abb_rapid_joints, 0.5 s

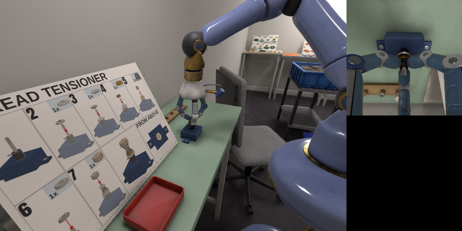R joints 71 45 73 111 -49 64 -19, 461 -127 64, -1 0 -100, 74 67 -1, 12, tips 0 -14 133, 12 7 133, -12 7 133. Torso joints 507. Base. Camera 438 436 357, 14 -89 -44, -99 -15 -1
MoveAbsJ [70.5,45.2,73.2,110.7,-49.1,64.2,-19.1], vmax, fine, tool0;
g_MoveTo 11.7;
Set_thumb [0.0,-14.3,132.6];
Set_index [11.9,6.6,133.1];
Set_middle [-11.9,6.9,132.8];
Set_torso [507.3];
Set_base [0.0,0.0,0.0];

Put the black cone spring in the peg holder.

MoveAbsJ [70.6,45.2,73.2,110.8,-49.1,64.1,-19.1], vmax, fine, tool0;
g_MoveTo 0.0;
Set_thumb [0.0,-11.4,129.6];
Set_index [4.9,3.6,128.0];
Set_middle [-4.9,3.0,127.7];
Set_base [0.1,-0.2,0.0];
